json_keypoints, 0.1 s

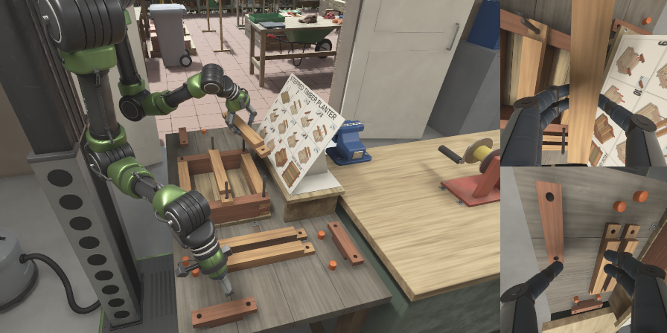R 286 -452 948, 23 26 -94, -20 96 21, 60, tips 0 -39 145, 12 38 147, -12 37 147. L 463 71 1071, 18 6 -98, 96 21 19, 31, tips 0 25 144, 12 -24 146, -12 -24 146. Base. Camera 230 -921 1626, 21 78 -59, 97 -25 1
{"right": {"points": [259.4, -482.6, 1060.4, 294.4, -489.9, 939.1, 278.5, -413.9, 956.0], "thumb": [0.0, -39.1, 145.1], "index": [11.5, 37.6, 146.7], "middle": [-11.5, 37.5, 146.6]}, "left": {"points": [441.1, 63.3, 1189.2, 487.4, 76.3, 1076.3, 438.2, 65.4, 1066.5], "thumb": [0.0, 24.6, 144.1], "index": [11.5, -24.0, 146.3], "middle": [-11.5, -23.7, 146.4]}, "base": [0.0, 0.0, 0.000]}

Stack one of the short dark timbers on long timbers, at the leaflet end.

{"right": {"points": [239.2, -514.7, 1026.4, 277.7, -531.8, 907.0, 271.6, -452.7, 921.0], "thumb": [0.0, -40.1, 145.1], "index": [11.5, 38.4, 146.6]}, "left": {"points": [476.0, 8.8, 1178.9, 498.3, 10.5, 1059.6, 461.8, 9.2, 1058.4], "thumb": [0.0, -6.6, 131.0], "index": [11.5, 2.9, 135.3], "middle": [-11.5, 4.1, 135.6]}}
